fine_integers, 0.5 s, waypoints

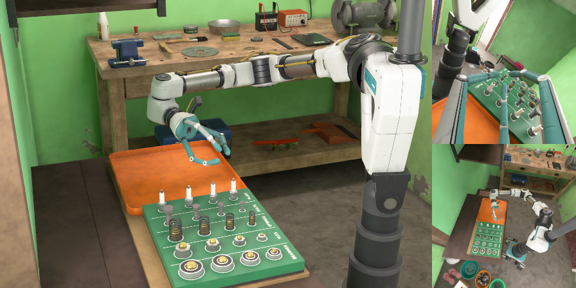R 428 -63 161, -63 76 -16, 77 64 6, 27, tips 0 -20 200, 18 10 199, -17 10 199. Base. Camera 401 1334 825, 3 -91 -41, -100 -3 -1
42830,-6327,16090,-7141,-16275,-6875,2706,0,-1996,19977,1751,1026,19917,-1681,996,19907,0,0,0

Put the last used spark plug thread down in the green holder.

42931,-6444,16496,-7104,-16216,-6870,2729,0,-1990,19980,1753,1039,19911,-1629,953,19891,2,28,1
